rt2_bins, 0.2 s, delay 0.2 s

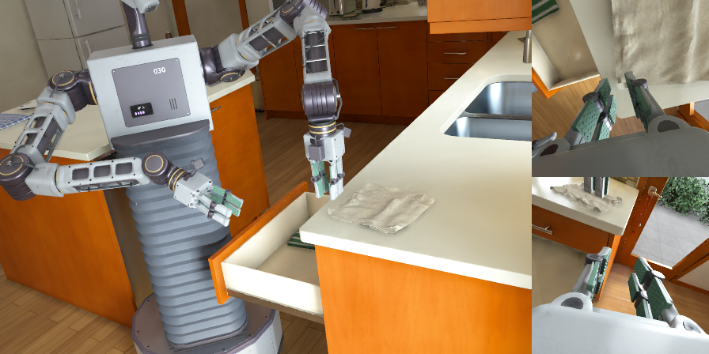R 582 149 948, 58 69 -44, 77 -64 0, 41. L 652 397 983, 0 0 -100, 71 71 0, 26. Camera 1808 94 1546, -91 12 -39, 19 97 -14

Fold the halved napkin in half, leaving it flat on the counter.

0 128 128 128 128 128 128 162 128 129 117 128 128 128 195
